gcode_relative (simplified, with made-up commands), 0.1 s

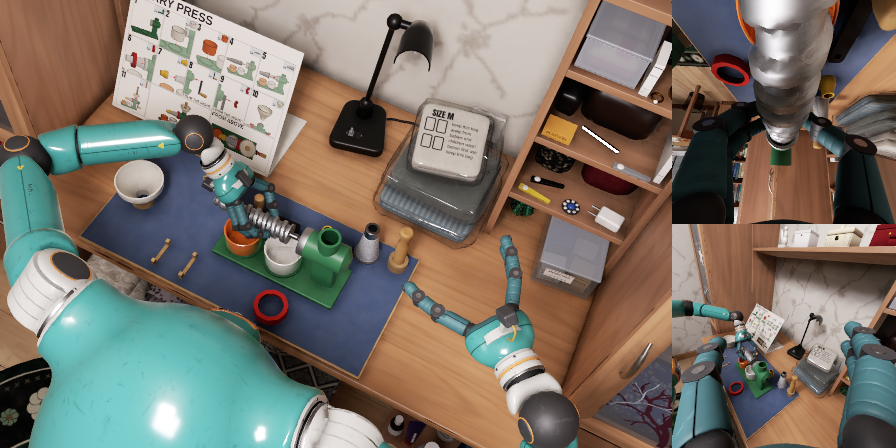R 311 -285 515, 66 75 -7, 74 -64 20, 126, tips 0 -75 146, 12 74 147, -12 74 147. L 460 100 138, -1 -67 -74, 100 -1 0, 35, tips 0 26 144, 12 -25 146, -12 -26 146. Base. Camera -273 -296 1442, 51 18 -84, 44 -89 8

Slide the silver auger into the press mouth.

T2 G91 G1 X0.0 Y-9.1 Z0.0 A0.0 B0.0 C0.0 S20.0
